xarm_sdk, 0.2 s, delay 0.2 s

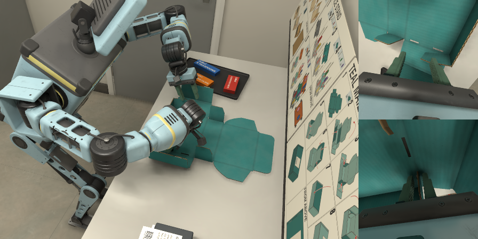R 497 -116 25, -36 2 -93, -3 -100 0, 20. L 511 121 93, 38 -1 -93, -93 3 -38, 55. Base. Camera 702 -868 893, -17 71 -68, 96 26 4
right.set_servo_cartesian([496.7, -115.7, 25.0, -179.7, 20.8, -1.9])
right.set_gripper_position(156)
left.set_servo_cartesian([510.8, 120.5, 93.4, -157.8, -0.1, -91.9])
left.set_gripper_position(425)
base.move(0.0, 0.0, 0.0)

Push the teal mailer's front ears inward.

right.set_servo_cartesian([514.3, -117.2, 67.5, -179.8, 20.4, -1.9])
right.set_gripper_position(272)
left.set_servo_cartesian([510.5, 122.7, 86.9, -157.9, 0.1, -92.0])
left.set_gripper_position(431)
base.move(0.1, 0.0, 0.0)
